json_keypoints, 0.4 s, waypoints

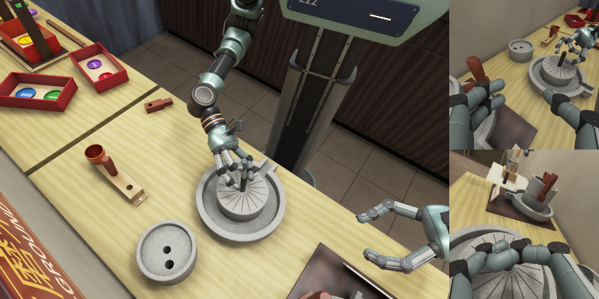R 374 -74 921, 53 78 -33, 80 -34 50, 11, tips 0 -28 140, 12 -22 98, -12 22 146. L 431 193 1012, 29 -81 -50, -94 -34 0, 50, tips 0 34 146, 12 -33 147, -12 -33 147. Base. Camera 691 -1 1491, -54 -22 -81, -42 91 4
{"right": {"points": [309.6, -167.1, 960.6, 361.1, -68.4, 913.3, 385.9, -78.8, 928.6], "thumb": [0.0, -28.0, 140.0], "index": [11.5, -21.7, 97.7], "middle": [-11.5, 21.7, 146.2]}, "left": {"points": [395.6, 290.8, 1072.9, 397.9, 181.4, 1012.6, 463.8, 205.3, 1012.4], "thumb": [0.0, 33.9, 145.7], "index": [11.5, -33.4, 146.8], "middle": [-11.5, -33.1, 146.9]}, "base": [0.0, 0.0, 0.000]}

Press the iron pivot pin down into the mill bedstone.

{"right": {"points": [309.2, -166.7, 993.4, 360.7, -67.9, 946.2, 385.5, -78.3, 961.6], "thumb": [0.0, -28.0, 139.8], "index": [11.5, -21.6, 97.7], "middle": [-11.5, 21.9, 146.0]}, "left": {"points": [395.5, 290.8, 1073.0, 397.8, 181.4, 1012.6, 463.6, 205.3, 1012.4], "thumb": [0.0, 34.7, 145.6], "index": [11.5, -33.3, 146.9], "middle": [-11.5, -33.2, 147.0]}}
